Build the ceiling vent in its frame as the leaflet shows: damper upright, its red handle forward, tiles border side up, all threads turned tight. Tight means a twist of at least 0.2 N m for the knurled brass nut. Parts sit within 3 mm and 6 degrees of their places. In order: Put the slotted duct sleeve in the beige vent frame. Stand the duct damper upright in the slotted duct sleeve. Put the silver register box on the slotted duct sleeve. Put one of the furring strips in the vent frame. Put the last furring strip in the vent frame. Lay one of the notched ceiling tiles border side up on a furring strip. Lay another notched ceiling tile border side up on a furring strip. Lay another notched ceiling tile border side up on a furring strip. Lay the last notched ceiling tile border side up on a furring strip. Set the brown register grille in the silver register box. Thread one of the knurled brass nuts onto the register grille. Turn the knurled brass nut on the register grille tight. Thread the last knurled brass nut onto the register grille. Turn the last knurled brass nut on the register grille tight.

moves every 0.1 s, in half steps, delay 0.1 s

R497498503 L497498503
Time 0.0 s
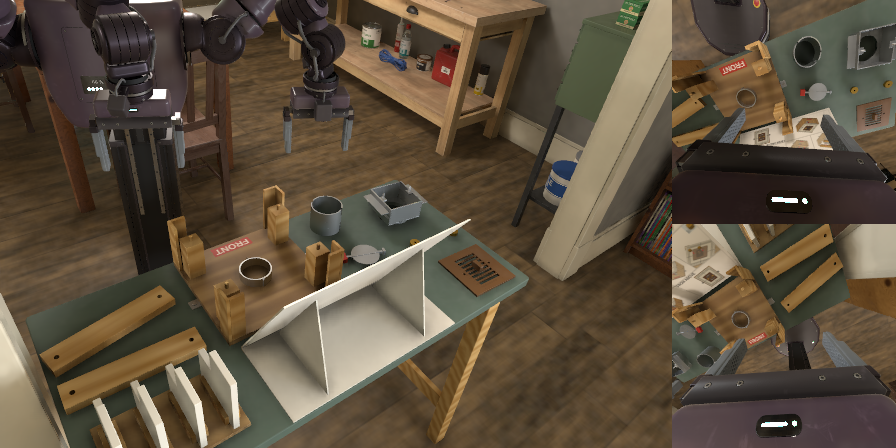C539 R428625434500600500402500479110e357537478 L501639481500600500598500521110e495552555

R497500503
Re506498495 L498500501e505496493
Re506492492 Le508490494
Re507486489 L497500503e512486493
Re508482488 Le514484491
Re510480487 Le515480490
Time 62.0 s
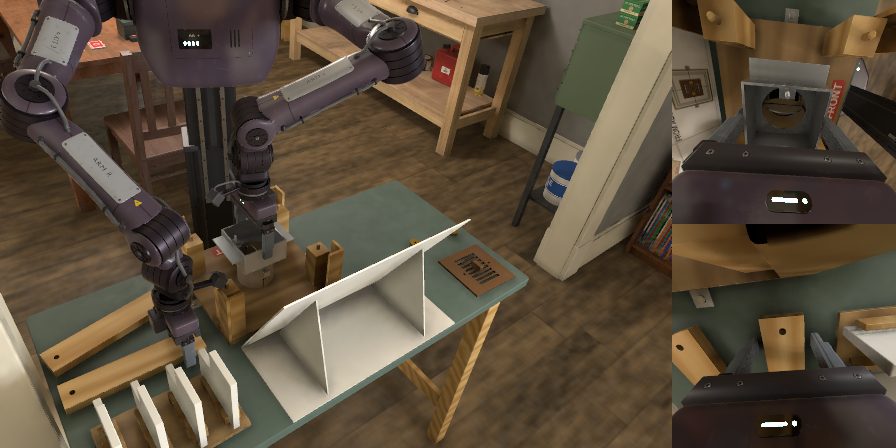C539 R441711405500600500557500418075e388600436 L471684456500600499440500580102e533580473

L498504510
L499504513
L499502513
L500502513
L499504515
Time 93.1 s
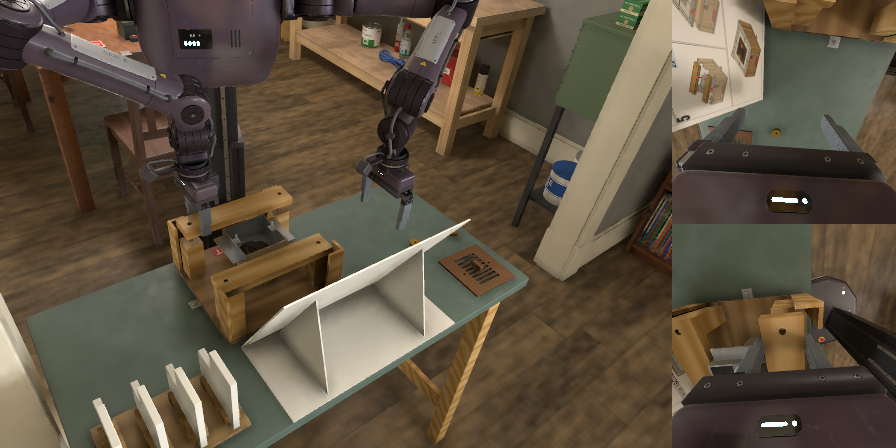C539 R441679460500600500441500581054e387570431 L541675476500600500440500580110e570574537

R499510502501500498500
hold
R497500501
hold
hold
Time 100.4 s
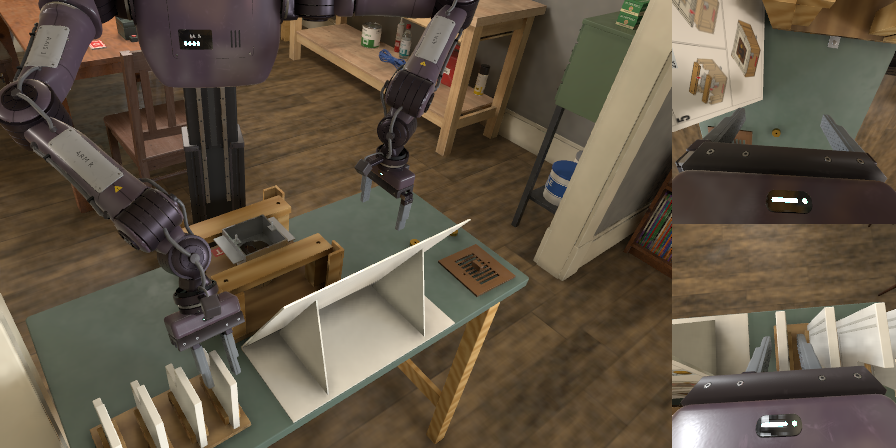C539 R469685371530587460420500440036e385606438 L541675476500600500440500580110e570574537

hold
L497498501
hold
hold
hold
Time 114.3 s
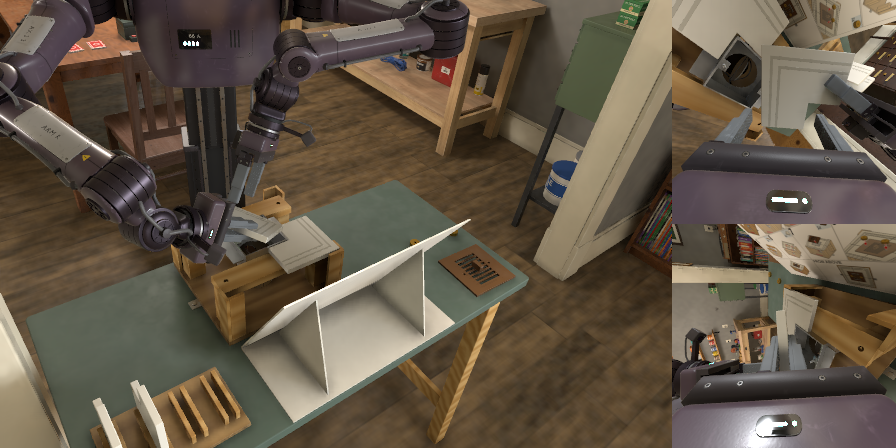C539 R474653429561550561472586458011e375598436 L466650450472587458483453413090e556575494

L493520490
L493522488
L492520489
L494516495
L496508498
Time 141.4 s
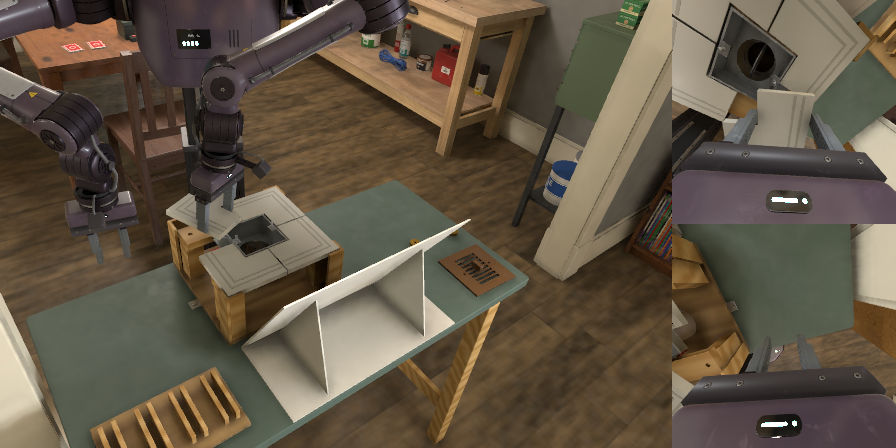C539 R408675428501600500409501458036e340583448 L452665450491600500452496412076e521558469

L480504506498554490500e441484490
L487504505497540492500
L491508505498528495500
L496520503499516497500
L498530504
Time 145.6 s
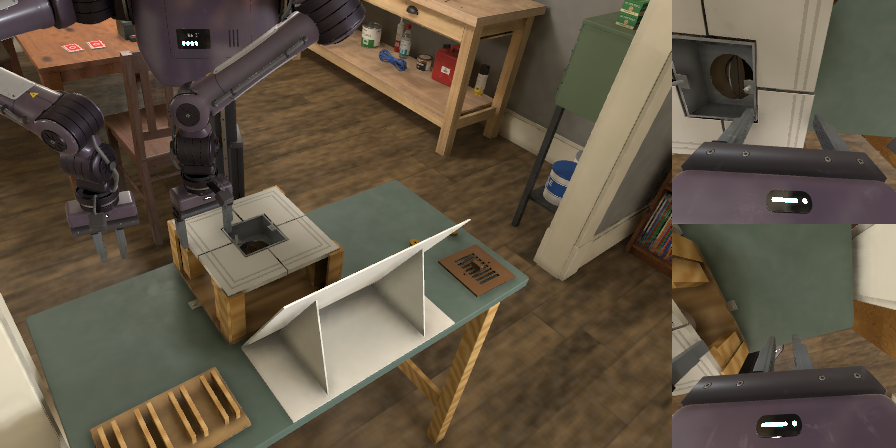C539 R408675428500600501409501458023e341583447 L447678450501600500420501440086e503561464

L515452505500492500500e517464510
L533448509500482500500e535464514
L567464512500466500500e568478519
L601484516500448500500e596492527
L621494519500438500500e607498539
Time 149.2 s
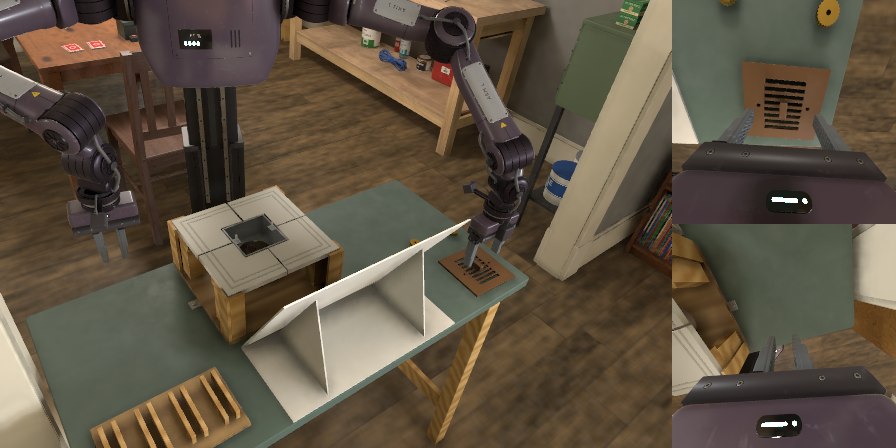C539 R408675428500600500409500458023e341583447 L605702475500600500583500555082e567587522

L497502501500500500467
L497504501
L497506501
L497508501
L496510500498500499500
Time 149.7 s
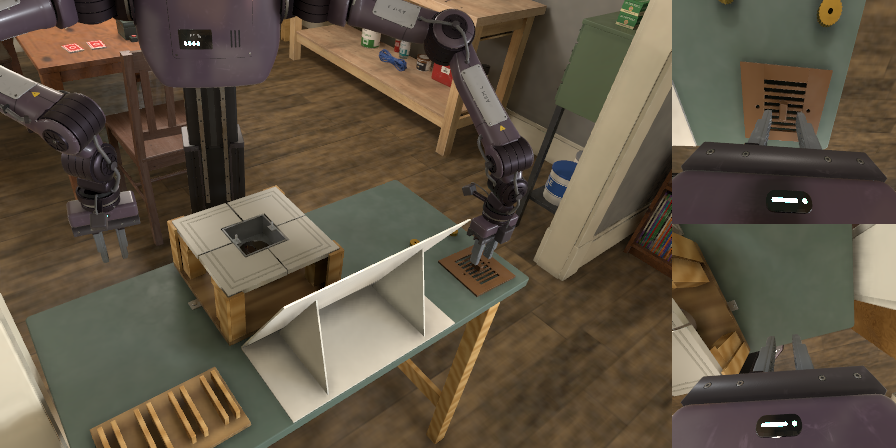C539 R408675428500600500409500458023e341583447 L605704475499600501583500555035e567588521

L496514503
L496520503
L497520501
L497516501
L496508503
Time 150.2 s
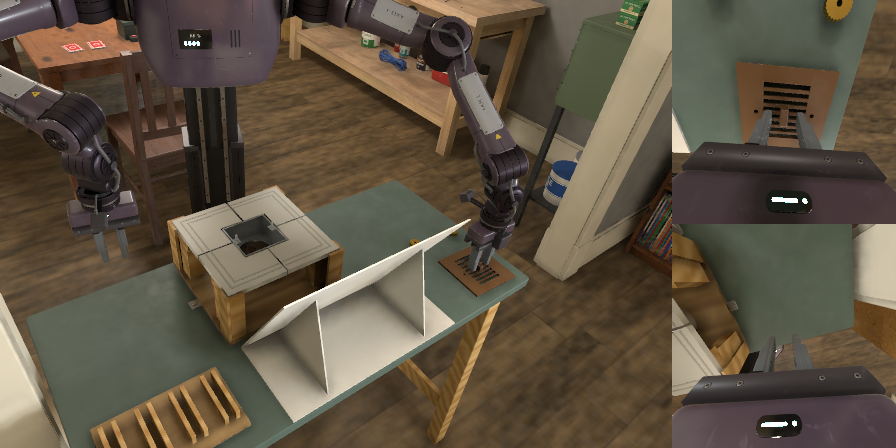C539 R408675428500600500409500458023e341583447 L605709475500600500583500555035e566592519

hold
hold
hold
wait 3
L496496500
hold
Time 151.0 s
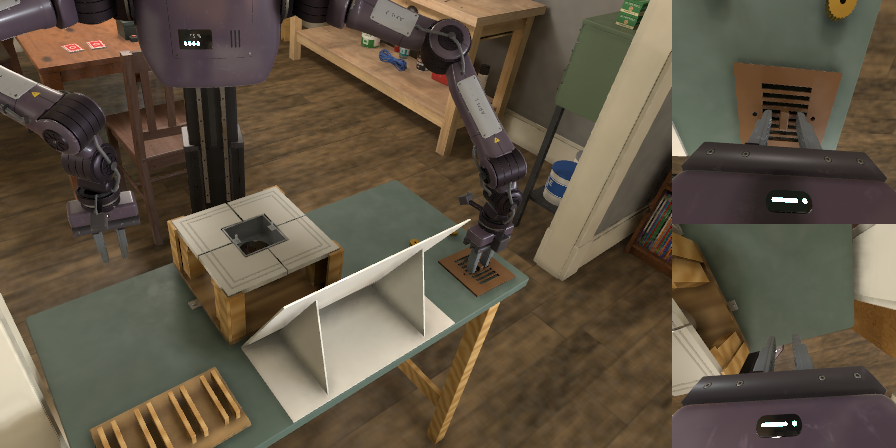C539 R408675428500600500409500458023e341583447 L605710475500600500583500555035e566592519

hold
hold
L496498503501500498465
hold
L497496501500500500500
L499496502
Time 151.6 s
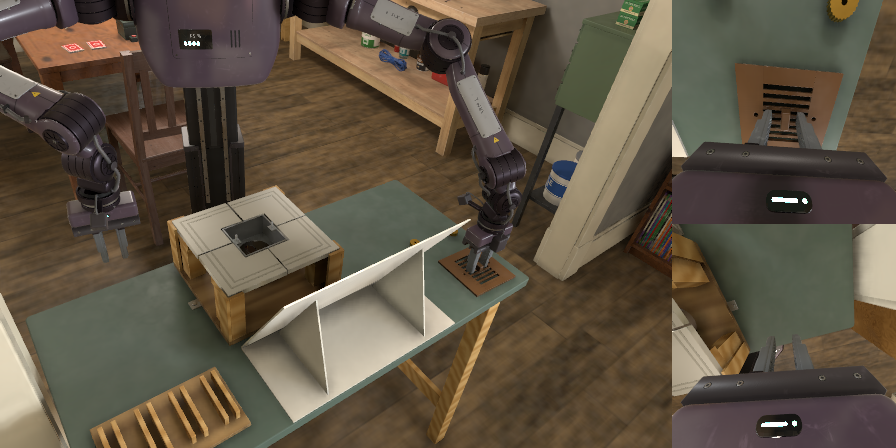C539 R408675428500600500409500458023e341583447 L604710475500600500583500555033e566592519

hold
hold
hold
hold
L497488501e499488493
L497472501e504480502
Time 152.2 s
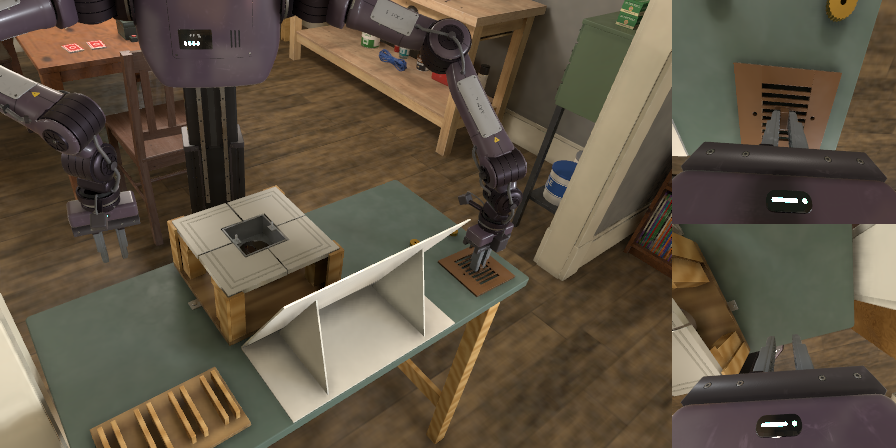C539 R408675428500600500409500458023e341583447 L604710475500600500583500555012e566592519

L489444499500510500500e510466520
L470414499500528500500
L453394496500546500500
L440388496500558500500
L435386494500564500500
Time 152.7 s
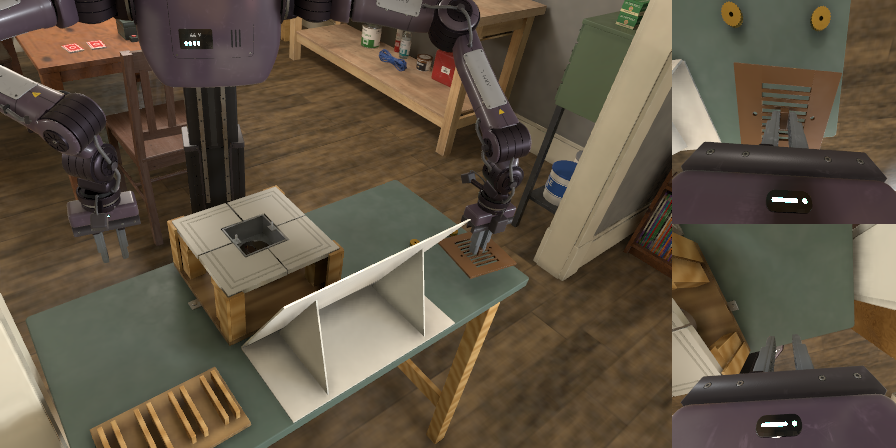C539 R408675428500600501409500458023e341583447 L597690474500600500595500532012e570578533

L435384494500568500500
L435386494502568501500
L435386492502566501500
L435400492502562501500
L438428495502554501500e499480497
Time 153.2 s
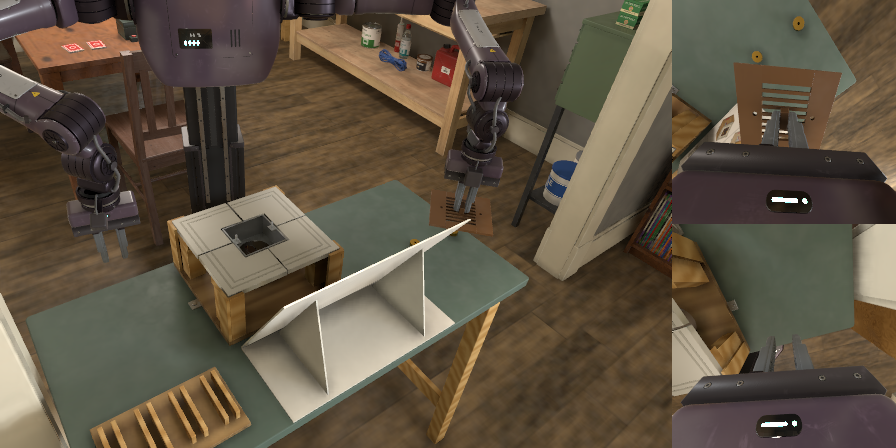C539 R408675428500600501409500458023e341583447 L580658471501600499595499469012e570572543

Re502496496 L439446494500548500500e499468488
L434454491500550500500e497462483
L408466490500562500500e497466474
L382482489500570500500e496470461
L372502486500570500500e494468446
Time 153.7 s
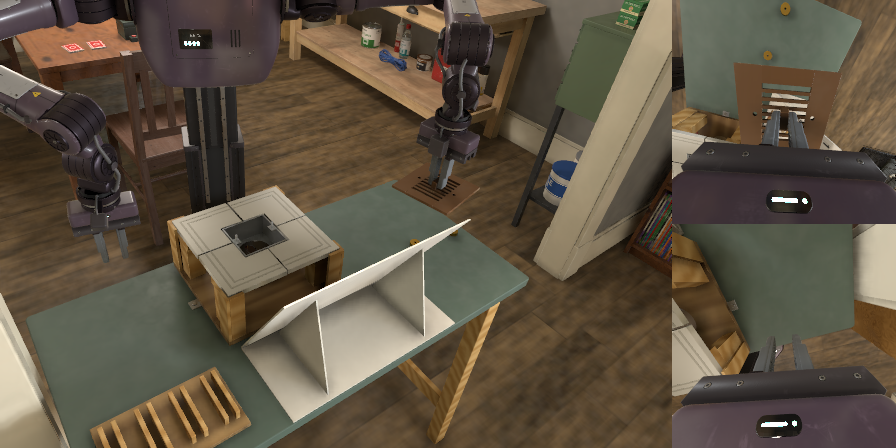C539 R408675428500600501409500458023e341583447 L562647469500600499570499429012e569566541

L370516485501568503500
L372522486501568503500
L373524484499566502500
L371524484499566502500e468476394
L370524485499566502500e452474385
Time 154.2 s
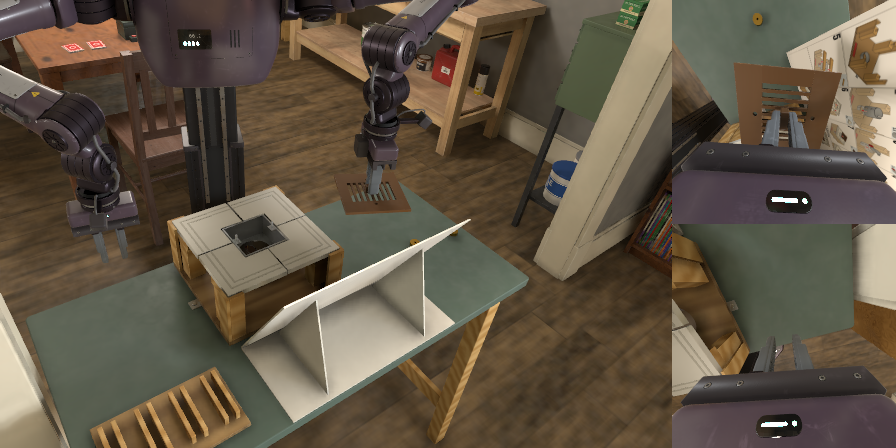C539 R408675428500600500409500458023e341583447 L524652464501600500506500400012e564557516

L370524485499566502500
L370524485499566502500
L373522484499564502500
L381522486499560502500e415504403
L397518489499554502500e417504422
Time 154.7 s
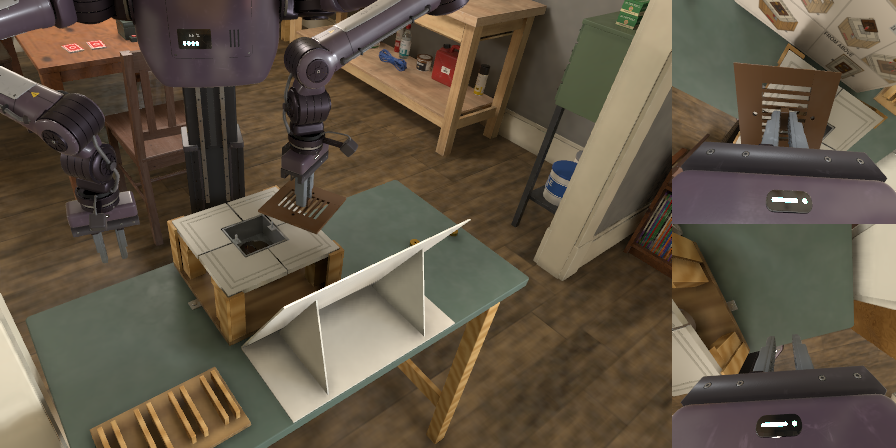C539 R408675428500600501409500458023e341583447 L490659459501600500445501416012e545555485

L417514492499544502500e431508444
L440512496499532502500e445508461
L459514498499522502500
L478520499499512502500
L493524501
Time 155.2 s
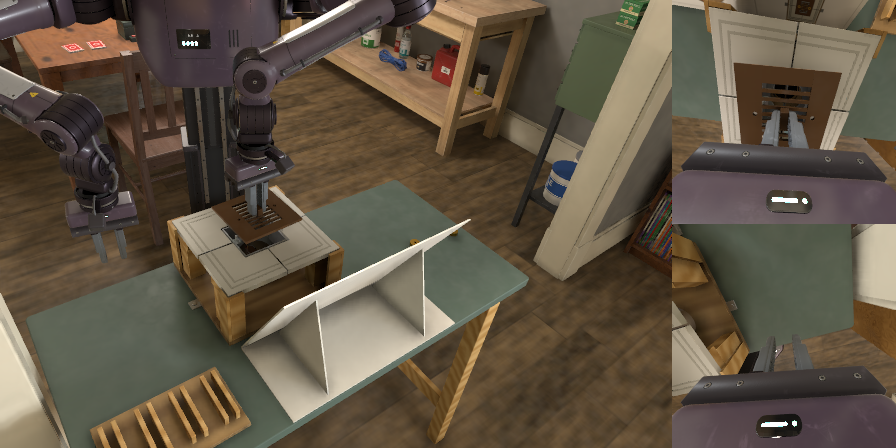C539 R408675428500600501409501458023e341583447 L471664456500600500421500439012e532557475

L501522503
L501516503500500500500
L501508503
hold
hold
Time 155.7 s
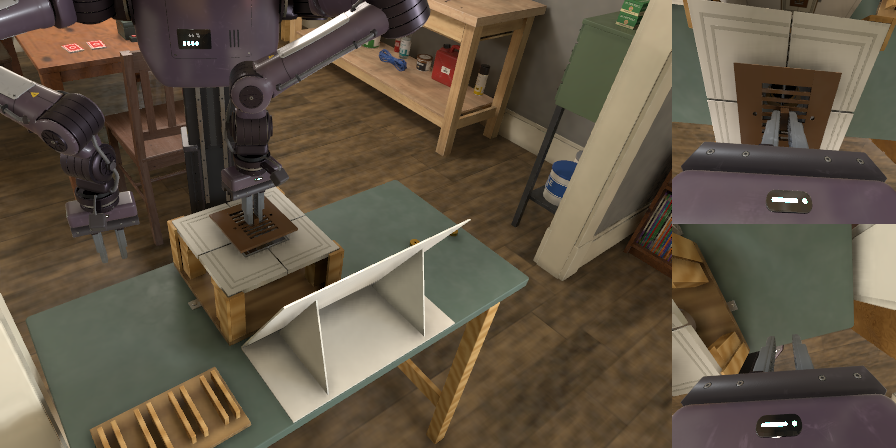C539 R408675428500600501409501458023e341583447 L471669456500600500420500440012e531560473

hold
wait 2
L505500504
hold
L503498504
hold
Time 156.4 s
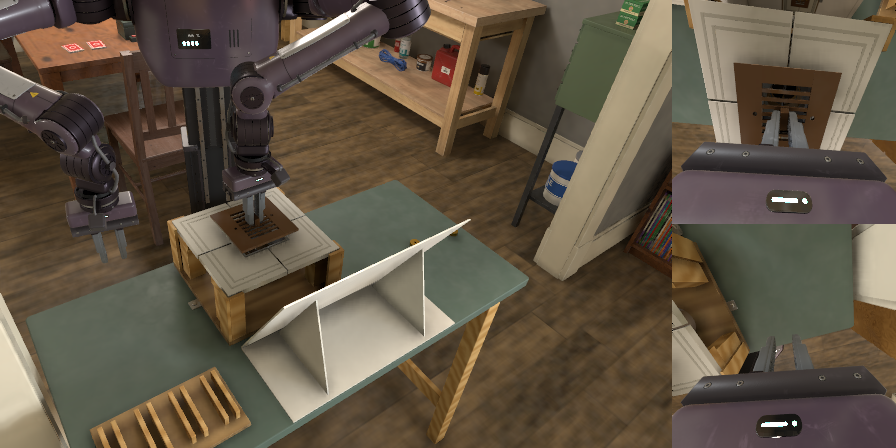C539 R408675428500600501409501458023e341583447 L471669456500600500420500440012e531560474

hold
L502502501
L502506501
L503508504498500499500
L503506504
L501502503
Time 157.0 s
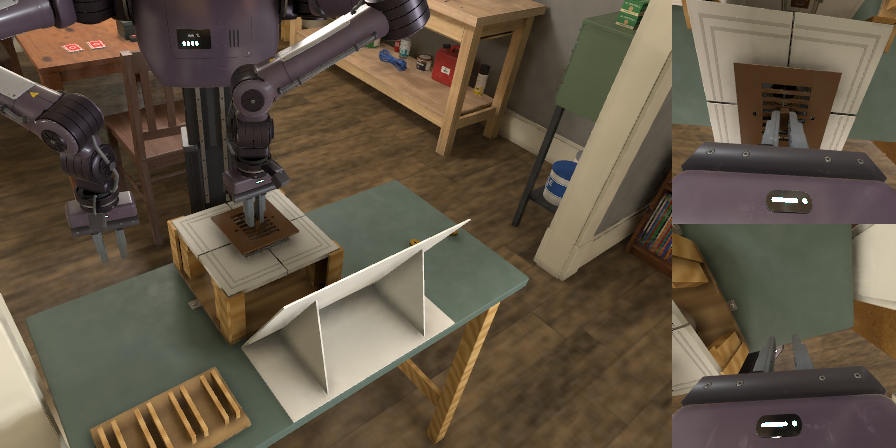C539 R408675428500600501409501458023e341583447 L472671456500600500420500439012e531561473

hold
hold
hold
L501500503500502500500
L501504503
L501506503
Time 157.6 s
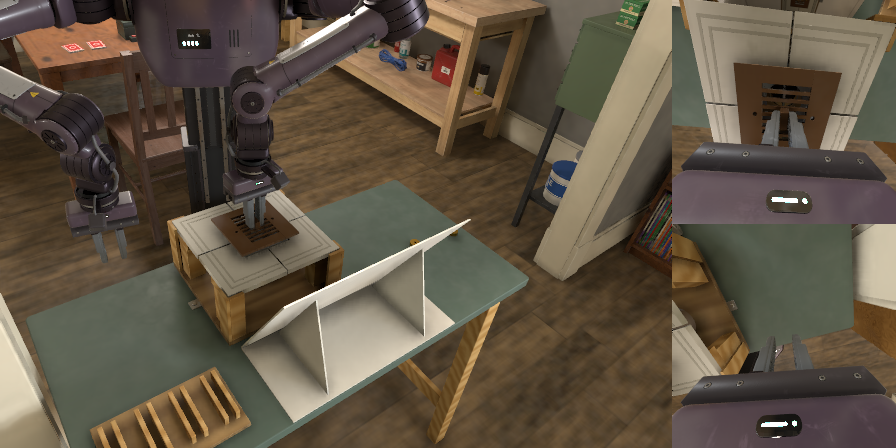C539 R408675428500600501409501458023e341583447 L471672456501600500420500440012e531561473

L501508503
L501508503
L502508501
L501508503
L501508503
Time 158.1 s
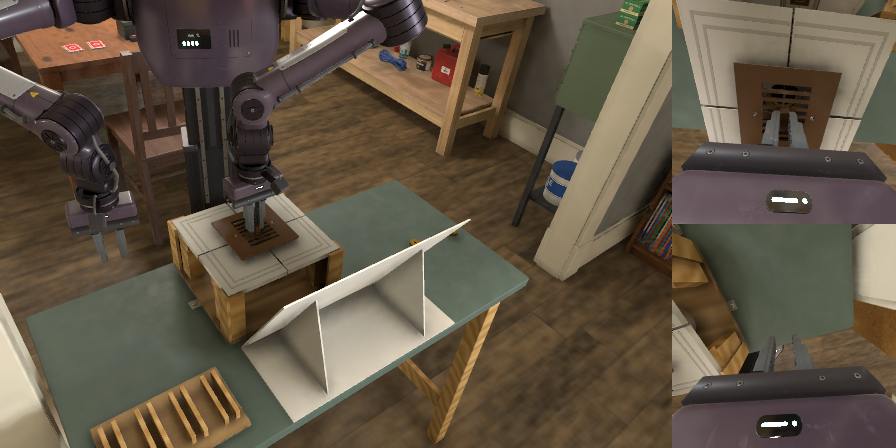C539 R408675428500600501409501458023e341583447 L471674456501600500420500440012e530563472

L503508504
L503506504
L501502503
hold
hold
L501500503500500500529
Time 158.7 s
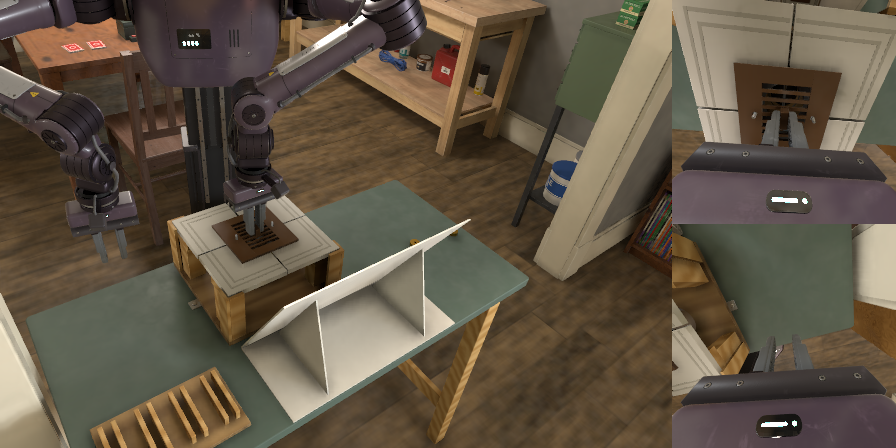C539 R408675428500600501409501458023e341583447 L471676456500600500420500440012e530564472

hold
hold
hold
hold
hold
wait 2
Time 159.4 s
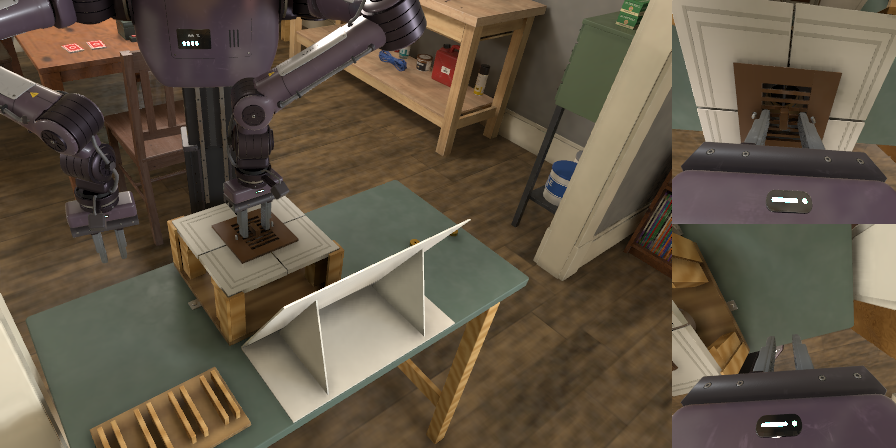C539 R408675428500600501409501458023e341583447 L471676456500600500420500440041e530564472

L501490503
L501474503
L509462504500494500500
L522458510500482500500
L543466518500462500500e541478530
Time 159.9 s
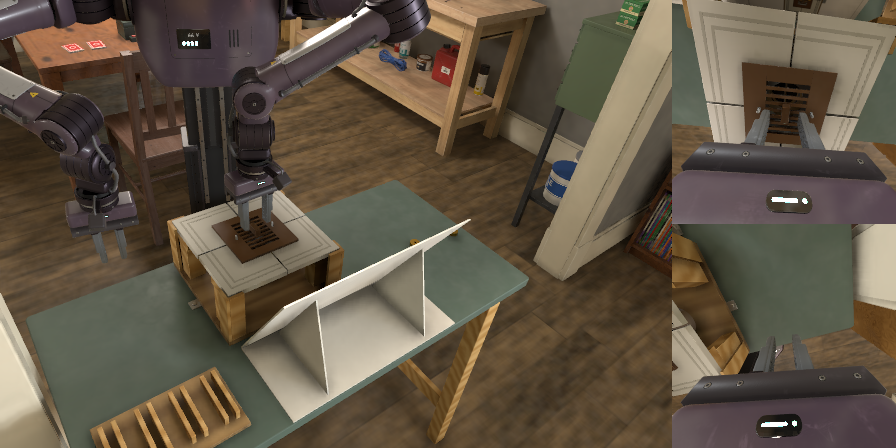C539 R408675428500600501409501458023e341583447 L473669457500600500424500435041e533560475

L567482527500438500500
L586496534500422500500
L597506539500412500500
L599514540500408500500e581518582
L595524538500408500500e574538588
